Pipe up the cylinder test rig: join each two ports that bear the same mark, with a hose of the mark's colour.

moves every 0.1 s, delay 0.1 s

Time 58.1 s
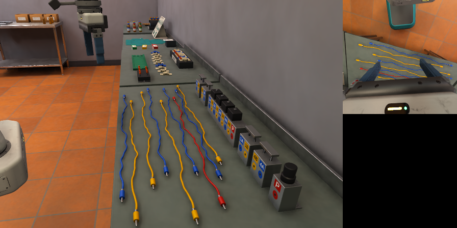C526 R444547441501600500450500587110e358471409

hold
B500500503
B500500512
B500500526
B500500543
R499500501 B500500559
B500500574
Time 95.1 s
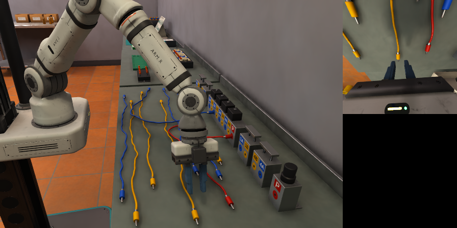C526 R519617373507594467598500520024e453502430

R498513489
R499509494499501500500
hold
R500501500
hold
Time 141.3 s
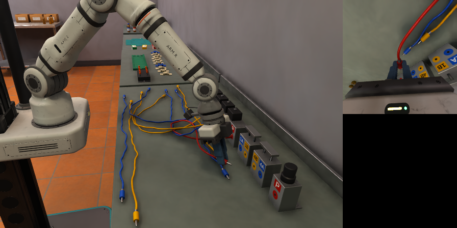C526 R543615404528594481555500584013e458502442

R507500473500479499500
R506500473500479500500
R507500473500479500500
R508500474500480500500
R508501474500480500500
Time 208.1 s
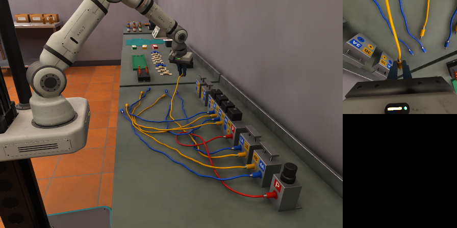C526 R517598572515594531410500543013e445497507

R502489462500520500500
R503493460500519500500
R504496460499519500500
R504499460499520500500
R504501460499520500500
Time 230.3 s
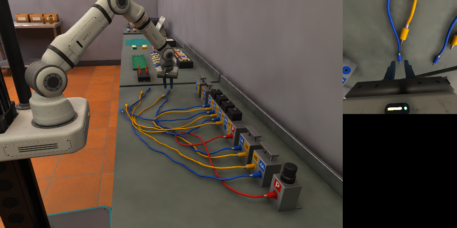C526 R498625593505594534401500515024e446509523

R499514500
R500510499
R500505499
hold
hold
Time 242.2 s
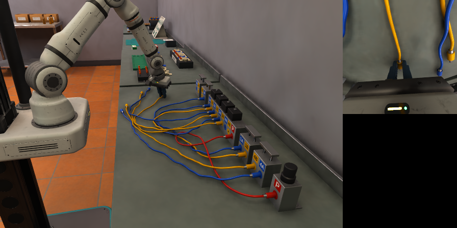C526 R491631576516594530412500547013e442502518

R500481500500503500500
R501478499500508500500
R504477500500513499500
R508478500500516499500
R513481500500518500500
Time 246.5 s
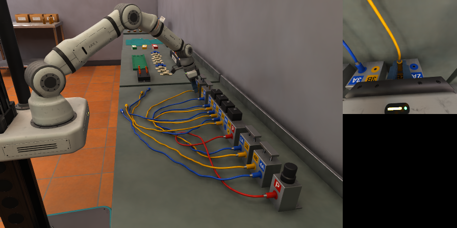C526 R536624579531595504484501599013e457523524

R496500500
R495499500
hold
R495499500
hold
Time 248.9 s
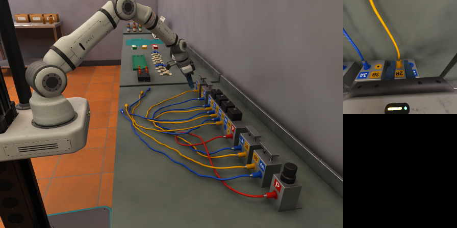C526 R529616579534594507479500598024e452514522

R465492512500482500500
R464496513500480500500
R464498514500480500500
R465500515500481501500
R464500515500481501500
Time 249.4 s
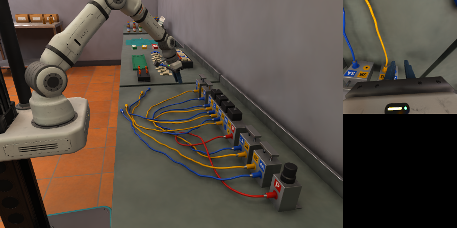C526 R511613586530594518448500585024e442504520

R464500515500480500500
R464499514500480500500
R464500514500480501500
R464500514500481501500
R464500515501481500500
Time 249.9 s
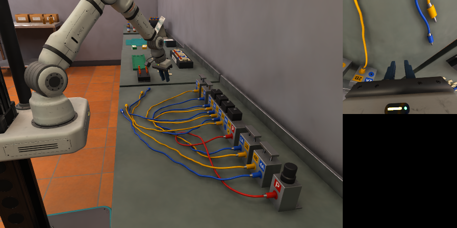C526 R492613593521594526422500562024e435500521

R465502515500481500500
R466504514500481501500
R470507512500483501500
R474508510500485500500
R479511508500487500500
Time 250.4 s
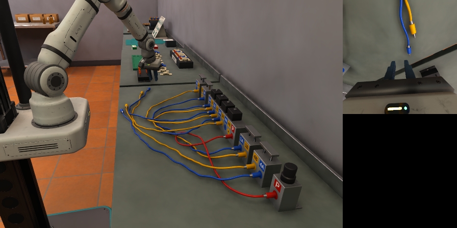C526 R475615600512594532406500534024e430498523

R483513507500490501500
R488513505500494501500
R493510503
R496506501
hold
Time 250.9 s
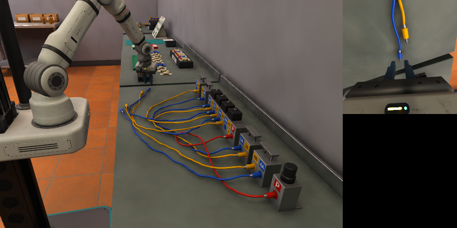C526 R469621603507594533403500523024e429501527

hold
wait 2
R500507500
R500515500
R499520500
R499518500
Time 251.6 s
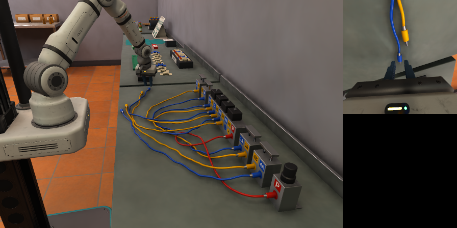C526 R468625603507594533403500523024e430502528

R500515500
R500511500
hold
hold
R500500500
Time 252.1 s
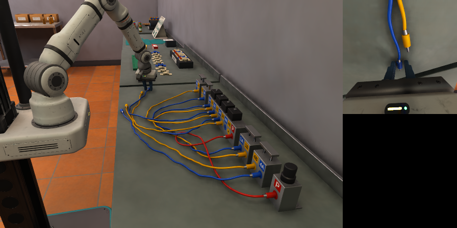C526 R468631603507594533403500523024e431506531

R500500500501500500476
hold
hold
hold
hold
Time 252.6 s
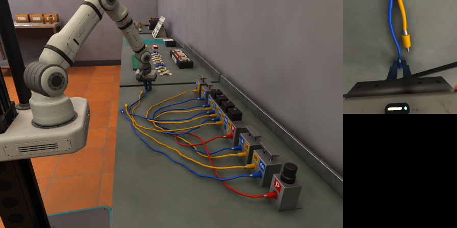C526 R468631603507594534403500523013e431506531

hold
R500496500
R500488500
R501480499500503499500
R502475499500507499500
R507475497499512500500
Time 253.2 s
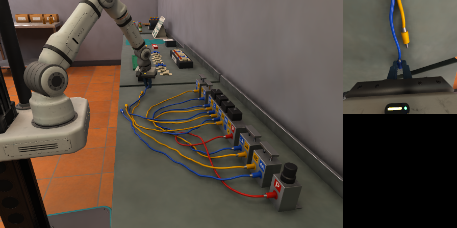C526 R469625603509594534403500525013e430504529

R515477494499516500500
R523482492500518500500
R526487490500519500500
R529493489500519500500
R530496489500519499500
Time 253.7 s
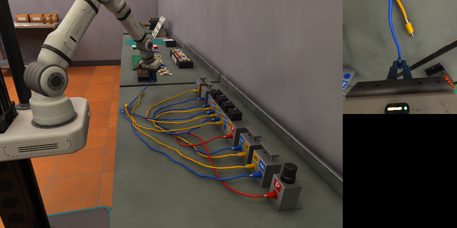C526 R478616599518594529415500552013e429499525

R530498489500519500500
R529499489500519500500
R529500489500519500500
R530500489499519499500
R530500488499519499500
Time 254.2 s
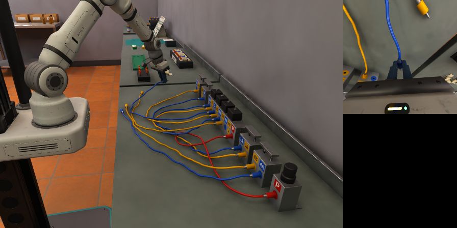C526 R494615594526594522437499578013e434501524

R530500489500519500500
R530500489500519500500
R529502490500518500500
R529504492500518499500
R528505493500518499500
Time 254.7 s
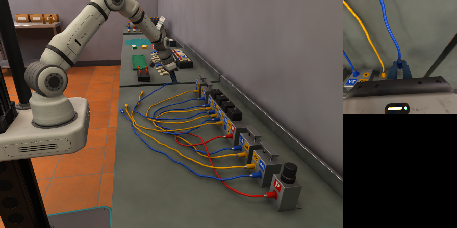C526 R509616588532594512466500594013e440506524

R528508495500514499500
R528513498500509500500
R527515501500504500500
R523514503
R517510502
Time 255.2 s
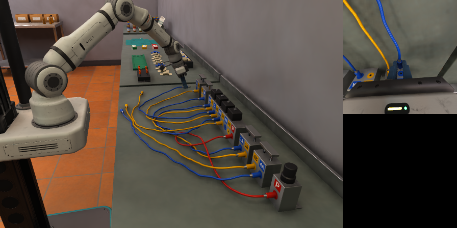C526 R523622587534594506484500599013e448516527

R512505502
R507501502
R503499501
hold
hold
R500500500
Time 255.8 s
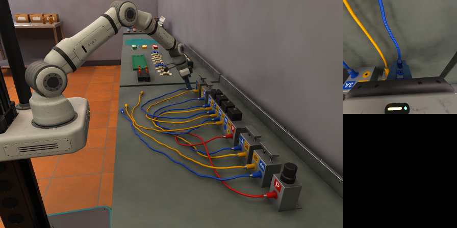C526 R528624588534594506484500599013e452521528

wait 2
R503500500
R506500501
R509500501
R510499502
R511499501
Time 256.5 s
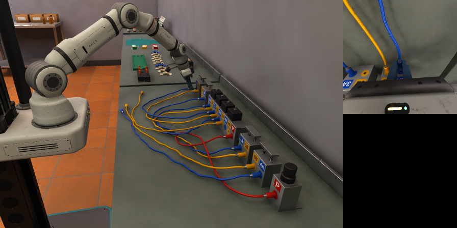C526 R531624588534594506484500599013e453523528

R513500502
R513500503
R514501503
R518501503
R520501503
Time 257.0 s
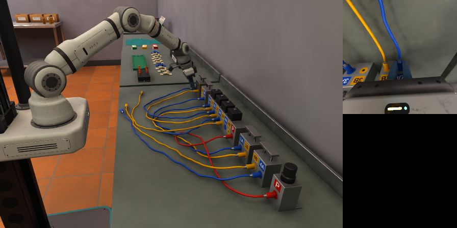C526 R534623589532595505484501599013e455527529

R520501503
hold
R518501503
R517501503
R512501502
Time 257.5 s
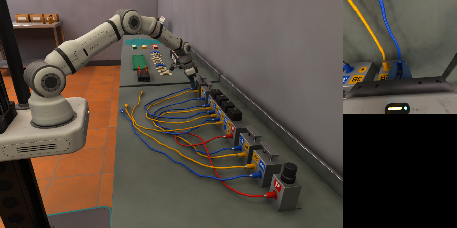C526 R535624589530595504484501599013e457529529

R505501501
R501500500
R497500500
R497500500
hold
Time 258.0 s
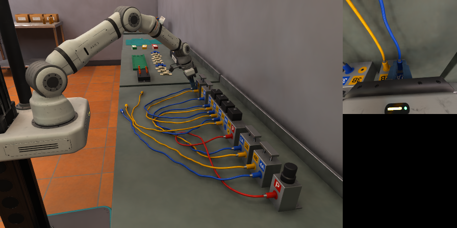C526 R535624589534594506484500599013e455526528

hold
R499499500
hold
hold
hold
R500499500
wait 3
R500500500500500500511
hold
hold
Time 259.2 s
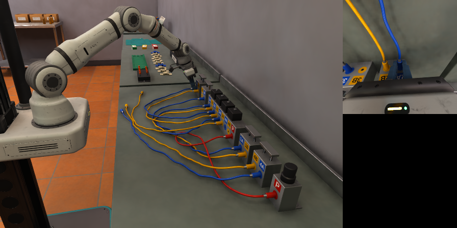C526 R535624589534594506484500599016e455526528

hold
R498498499
R494491499
R489484499
R482478499500497500500
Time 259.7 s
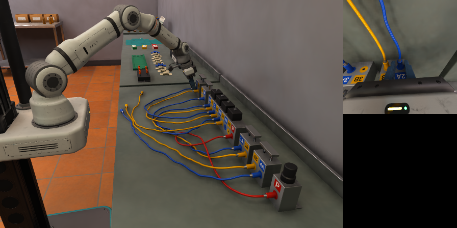C526 R533622589534594506484500599024e455525528

R476477498500492500500
R470481498500487500500
R466488498500483500500
R465494500500481501500
R465497500500480501500
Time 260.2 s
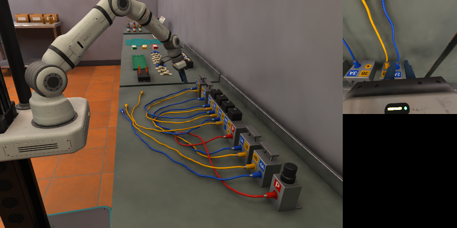C526 R519613588532594513464500593024e446511524

R464499500500480500500
R463500500500481500500
R463500500500481501500
R464500499500481501500
R465500499500480501500
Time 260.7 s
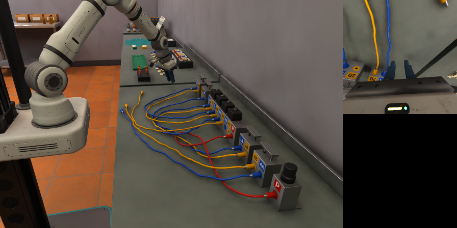C526 R500613588526594523434500575024e438501520

R464499500500480500500
R464499500500480500500
R464500500500481501500
R464501500500481501500
R464502500500480500500
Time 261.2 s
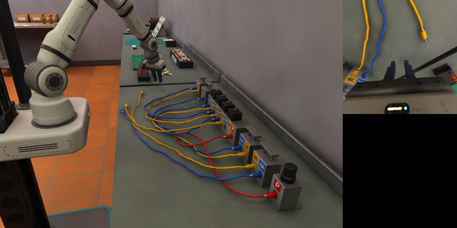C526 R482613587517594530412500548024e431494517

R465503500500481500500
R467505500500482501500
R472508500500484501500
R477510499500486500500
R482511500500489500500
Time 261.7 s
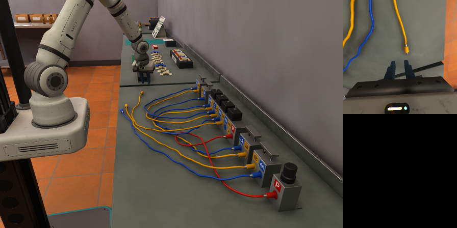C526 R466615587506594534402500519024e426491516

R486512500500491500500
R491511500
R494509499
R497505500
hold
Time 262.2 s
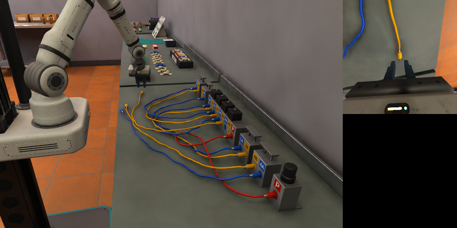C526 R460621587503594534400500509024e426493519

R500500500
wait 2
R500501500
R500507500
R500515500
R500519500
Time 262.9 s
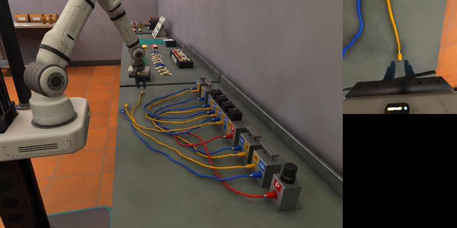C526 R460623587503594534400500509024e426494520

R500519500
R500515499
R500511499
R500505500
hold
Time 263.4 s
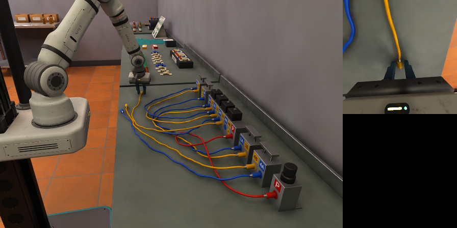C526 R460631587503594534400500509024e429498524

hold
R500500500500500501476
hold
hold
hold
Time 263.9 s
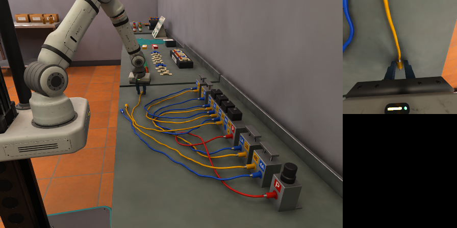C526 R460631587503594534400500509019e430499524

hold
hold
R500498500
R500492499
R501484499
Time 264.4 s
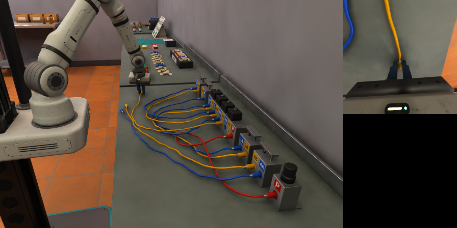C526 R460631587503594534400499509013e429499524

R503476498500505499500
R507472496500510500500
R514472493500515500500
R522475489500518500500
R527481486500519500500
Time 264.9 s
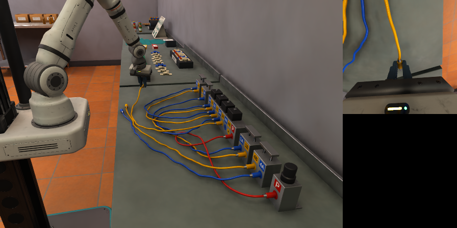C526 R464618585508594533403500524013e426492517

R530486485499519500500
R532491484499519500500
R532494483500520499500
R533496483500520499500
R533497483500519500500
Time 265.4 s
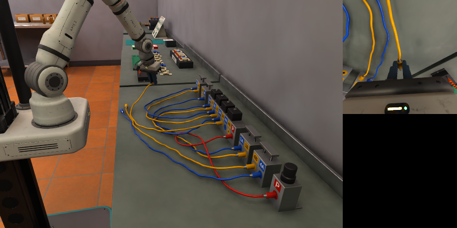C526 R480612577519594529417500556013e428489512

R533499483499519500500
R533500483499519500500
R533500483500519499500
R533501482500520499500
R533501483500520499500
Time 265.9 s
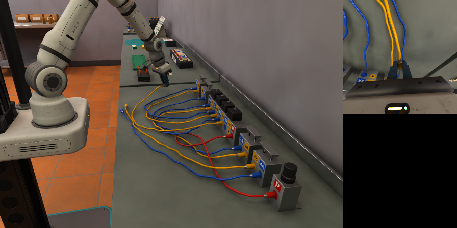C526 R497612568527594521440500580013e434491510

R532501484500519500500
R532503484500519500500
R533504484500519500500
R532508486499519500500
R531513490499517499500
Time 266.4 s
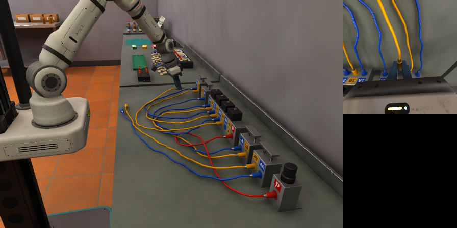C526 R514614560532594510471499596013e441496509

R531518496500511499500
R530520500
R526517503
R520513503
R515507503500500500500
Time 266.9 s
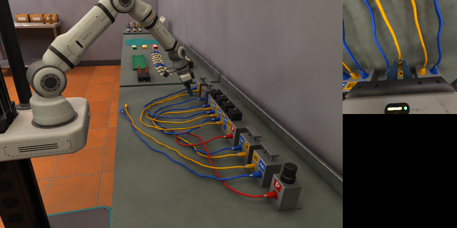C526 R529622559534594506484500599013e452507513

R511503502
hold
hold
hold
hold
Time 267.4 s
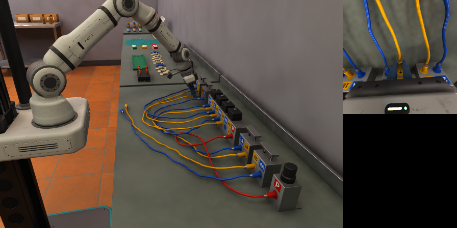C526 R533624560534594506484500599013e455510513

R500500500
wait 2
R503500500
R506500501
R509500501
R510500501
R511499502
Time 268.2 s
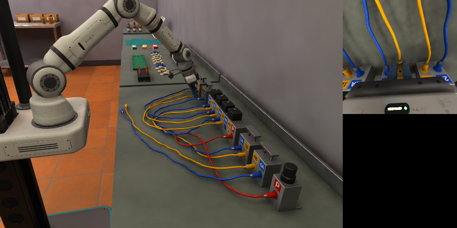C526 R535624560533594505484500599013e456512514

R513499502
R514501503
R514501503
R517501503
R519501504
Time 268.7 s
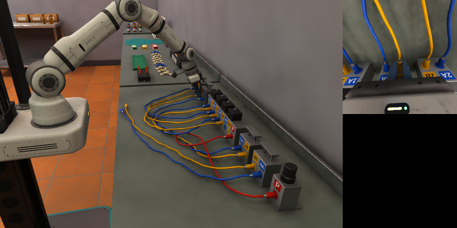C526 R539624560532595505484500599013e459515514

R517501503
R518501503
hold
R517501503
R511501503
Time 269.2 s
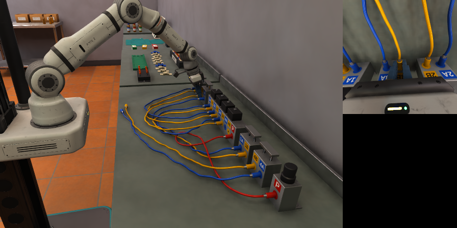C526 R540624560530595504484500599013e460517514

R505500502
R500500501
R497500500
R496500500
hold
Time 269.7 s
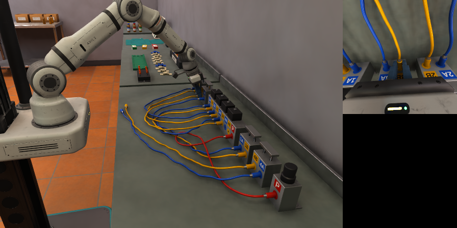C526 R540624560533594505484500599013e458514514

hold
R499499500
hold
hold
hold
R500499500
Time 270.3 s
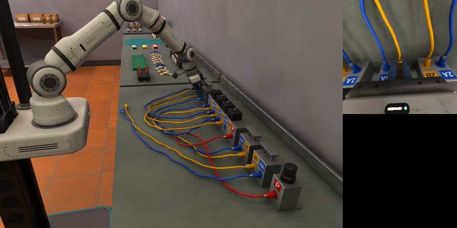C526 R540624560533594505484500599013e458514514

hold
hold
hold
R500499500500500500511
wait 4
R496496499
